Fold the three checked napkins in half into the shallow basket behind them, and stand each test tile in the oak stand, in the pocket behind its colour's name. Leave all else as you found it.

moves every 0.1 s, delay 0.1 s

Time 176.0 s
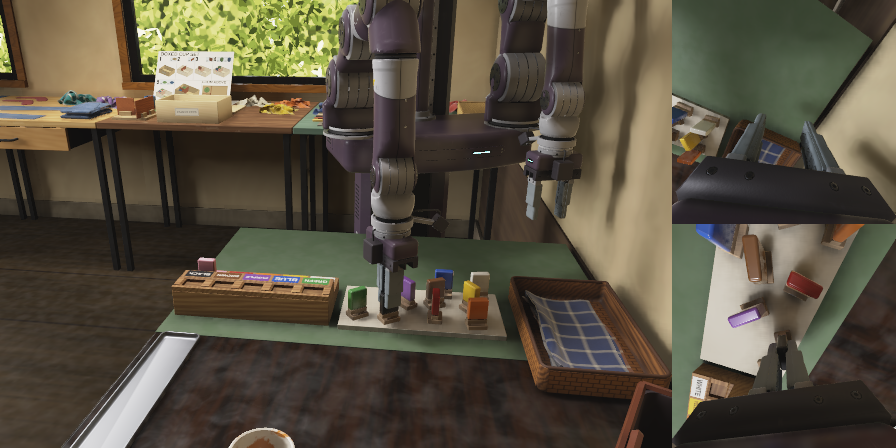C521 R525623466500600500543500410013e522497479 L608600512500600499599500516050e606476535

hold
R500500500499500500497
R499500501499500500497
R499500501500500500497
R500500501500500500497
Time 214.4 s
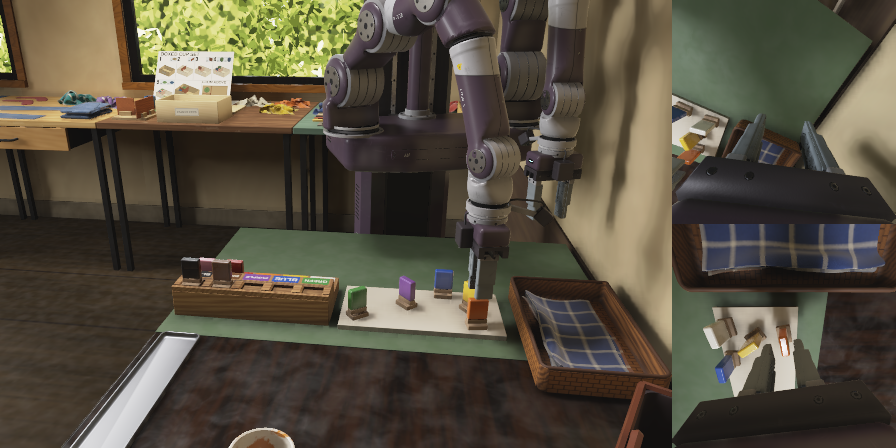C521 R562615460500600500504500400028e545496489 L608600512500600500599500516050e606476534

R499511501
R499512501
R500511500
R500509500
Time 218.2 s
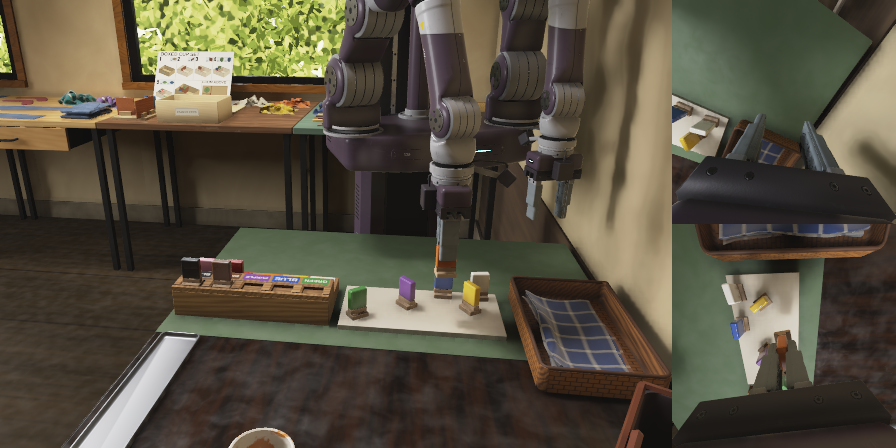C521 R548600465501600499502499400012e532481496 L608600512500600500599500516050e606476533

R455500517500503501497e474494501
R454499516500503501497e473494502
R454500516500503501497e472496502
R455500516500503501505e471497502
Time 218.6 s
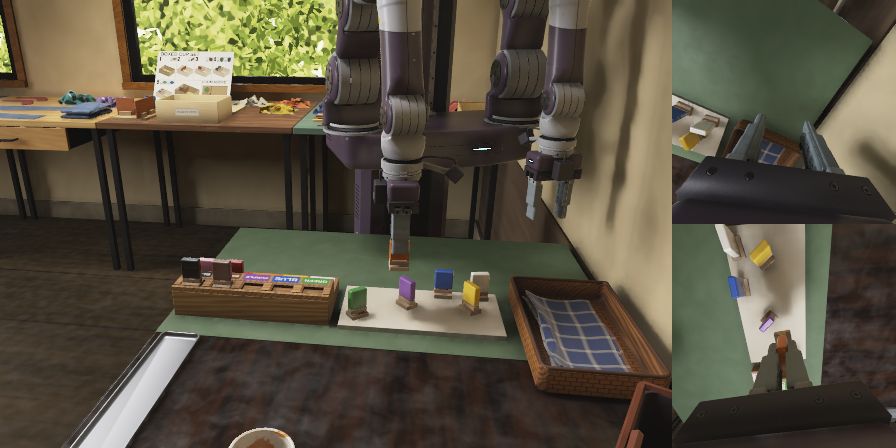C521 R526600472501600500497500400012e521477497 L608600512500600500599500516050e606476533

R455500516500503501500e470497503
R455500517500503501500e469498504
R455500516500503501500e468499505
R455500517501503501500e468500506
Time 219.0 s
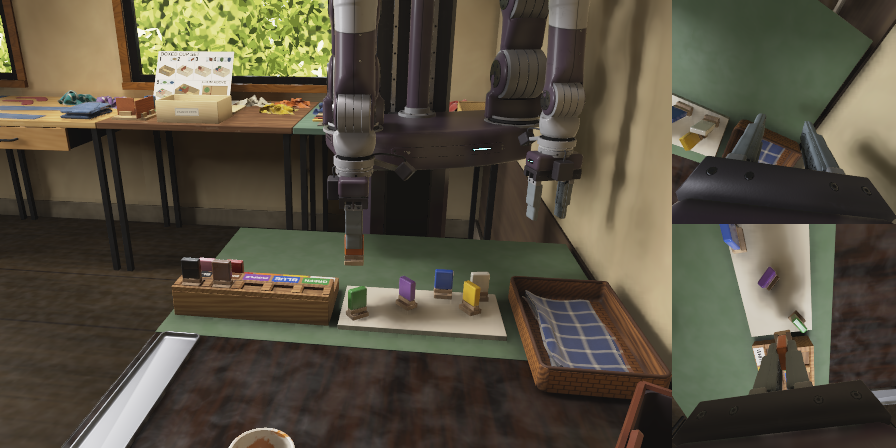C521 R507600479501600499492499400012e508476498 L608600512500600500599500516050e606476532

R454500517501502501500e467501508
R454500517500502501500e468500510
R455501517500502501500e468501510
R457504516500502501500
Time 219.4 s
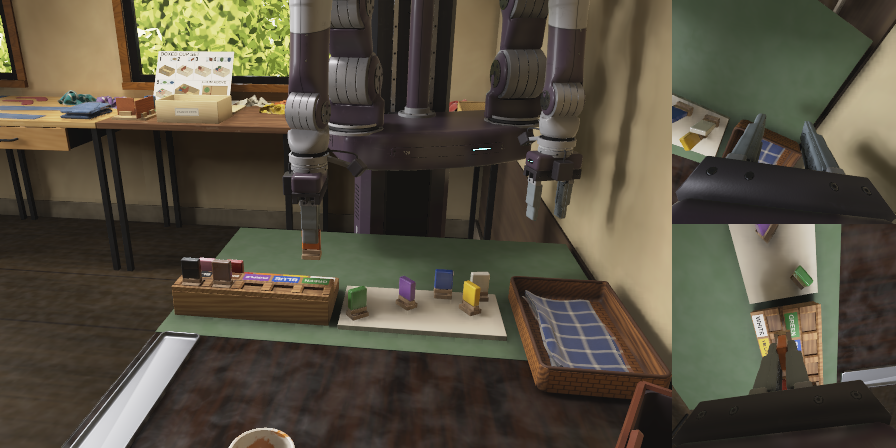C521 R490601485501600500489500401012e493475502 L608600512500600500599500516050e606476533

R459508515501502501500
R465514513
R474522510500501501500
R484525506
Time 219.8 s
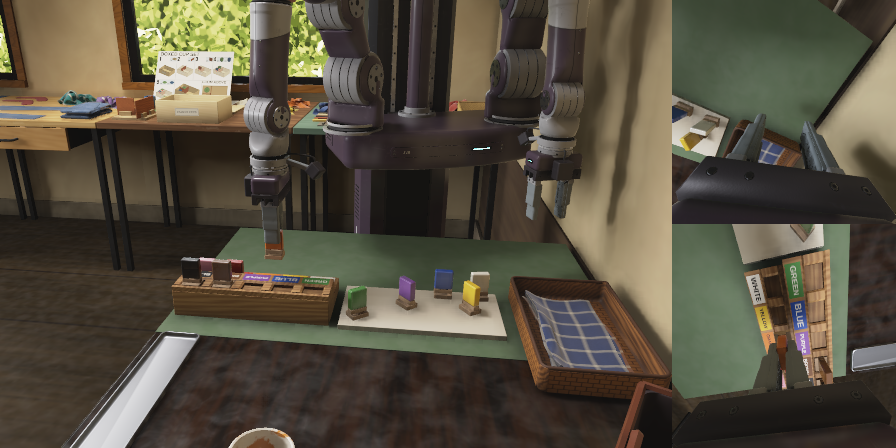C521 R471604491501600500486500401012e480479505 L608600512500600500599500516050e606476532

R493524503
R498519501
R500512501
R500505502
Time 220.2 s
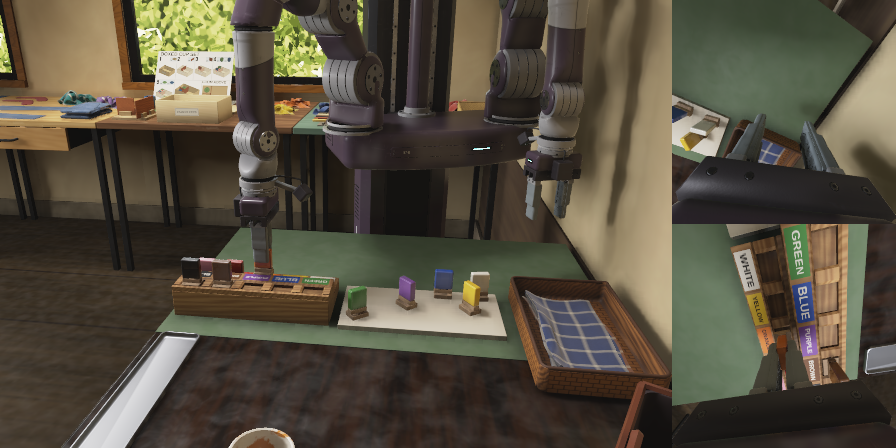C521 R467615493501600500485500401012e473488501 L608600512500600500599500516050e606476532

R501501502
hold
hold
hold
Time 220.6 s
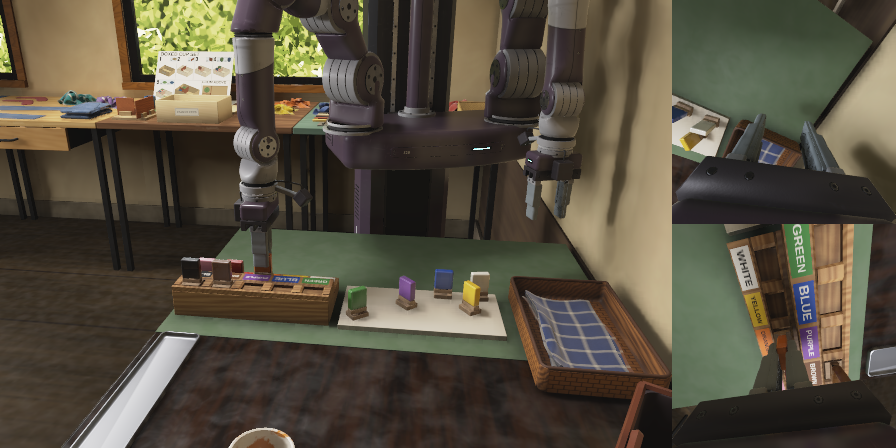C521 R467616493500600500485500401012e473490501 L608600512500600500599500516050e606476532

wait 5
R501500501
R501502501
R500503501
R500504501
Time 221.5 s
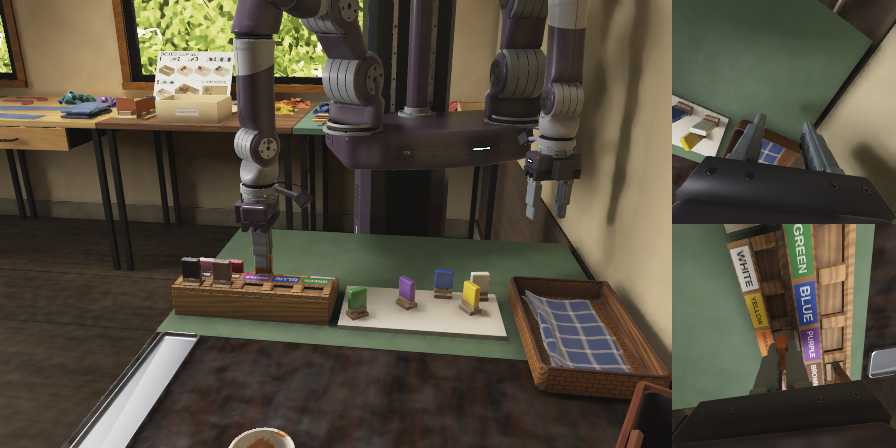C521 R467617493501600500485500401012e473490501 L608600512500600500599500516050e606476532

R501506501
R500507500
R500506501
R502507501500500500500
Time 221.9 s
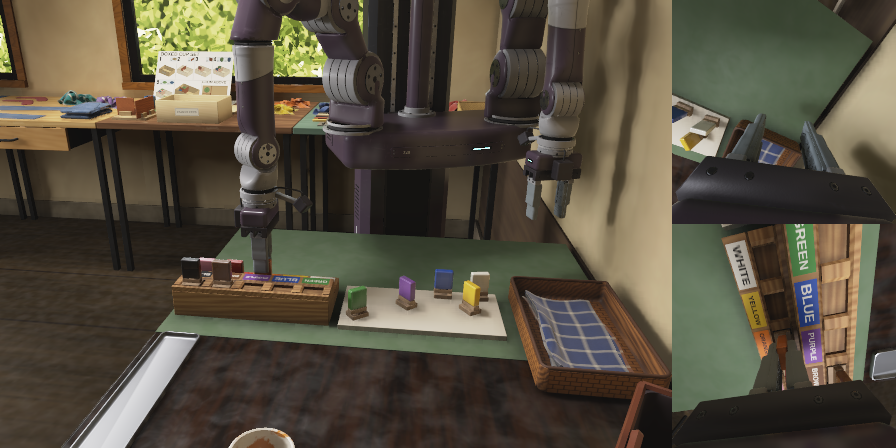C521 R466620493500600500485500401012e473493501 L608600512500600500599500516050e606476532

R502503500
hold
R501502500
hold
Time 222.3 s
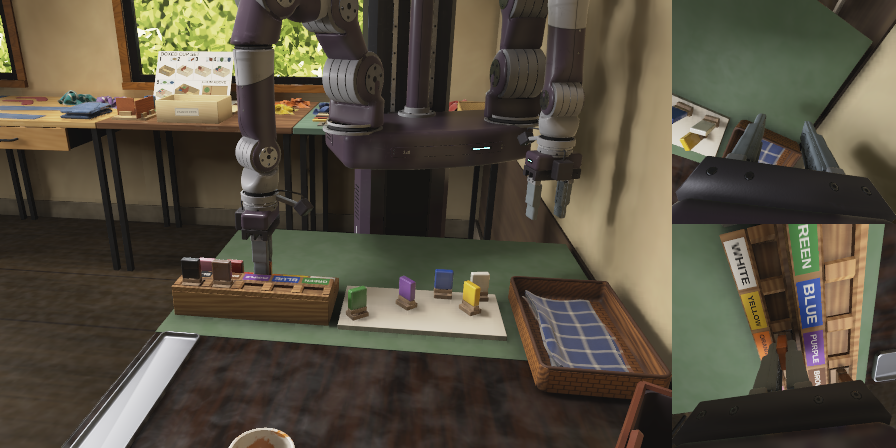C521 R466621493500600499486499401012e473494501 L608600512500600500599500516050e606476532

hold
R502501500500500500510
R502500500
R500499499
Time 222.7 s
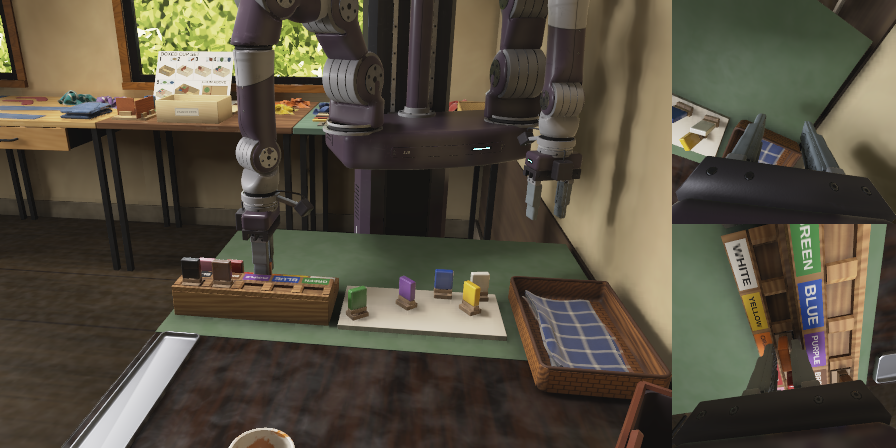C521 R467621494500600500486500401022e473494501 L608600512500600500599500516050e606476532

R500497500
R500493500
R501488500500500500506
R501479501
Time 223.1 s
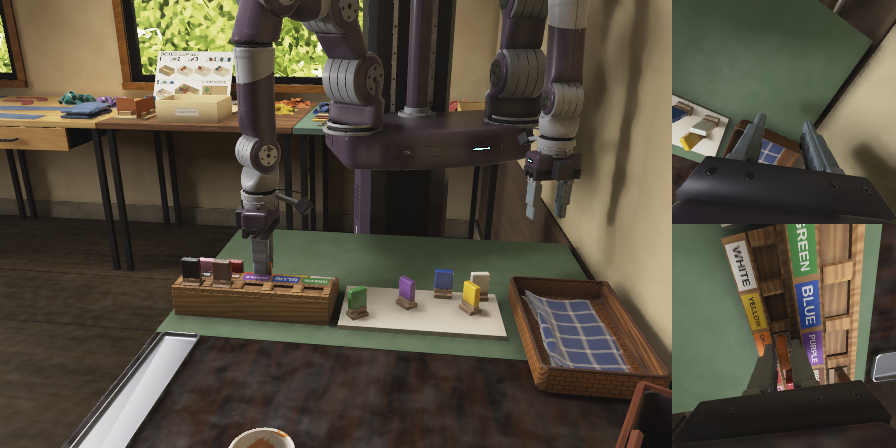C521 R467619493500600500486500401028e473493501 L608600512500600500599500516050e606476532

R504471500500501500500
R515472498500504500500
R527476495500508500500
R537485493501512500500
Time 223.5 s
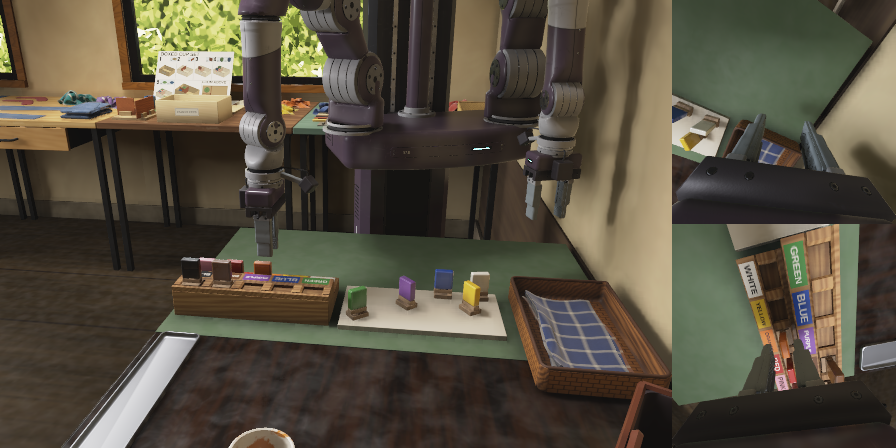C521 R471609492500600499482499402028e477483503 L608600512500600500599500516050e606476532

R542495492501514499500
R544499491500516499500
R544498490500518500500
R544497490500518499500
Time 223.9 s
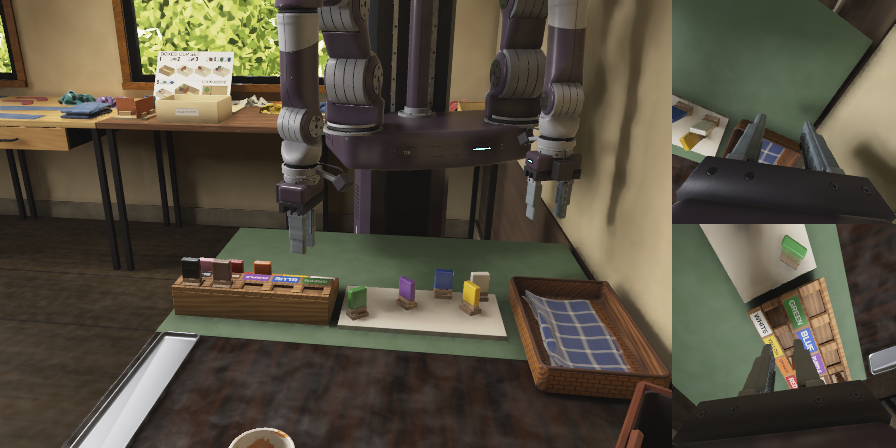C521 R488607489499600500460500408028e490480498 L608600512500600500599500516050e606476532

R544498490500518499500
R544498490499519499500
R544499490499519499500
R545499490500518498500
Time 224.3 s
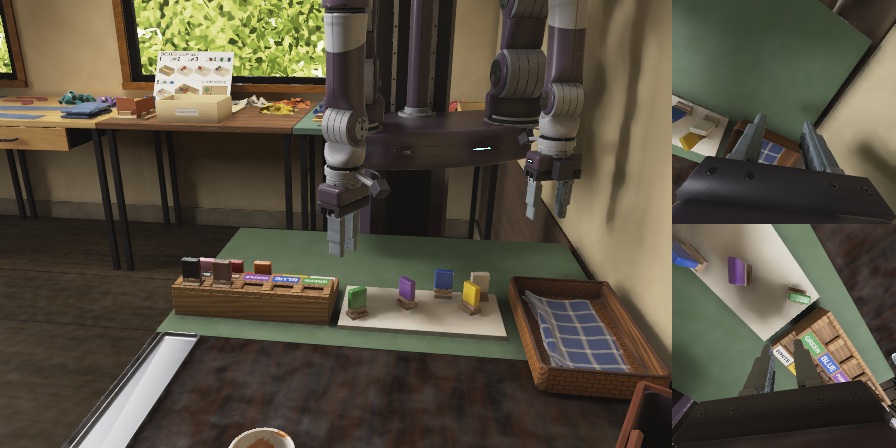C521 R507607485499600500437499423028e506480494 L608600512500600500599500516050e606476532

R544499490500516498500
R541501491499514499500
R537502492499512499500
R532505493500509499500
